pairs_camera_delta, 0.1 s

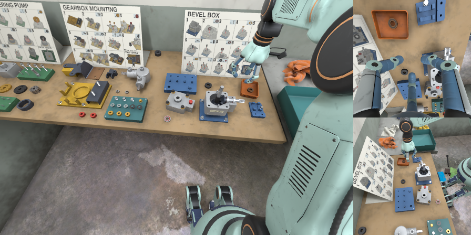R 292 -183 609, 0 53 85, -72 59 -37, 44, tips 0 -30 146, 26 15 146, -26 15 146. Camera 560, 0 -53 -85

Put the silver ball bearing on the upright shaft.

position x=+0 y=+0 z=+0 grip=+38 thumb thumb_x=+0 thumb_y=-24 thumb_z=+5 index index_x=+21 index_y=+12 index_z=+5 middle middle_x=-21 middle_y=+12 middle_z=+5
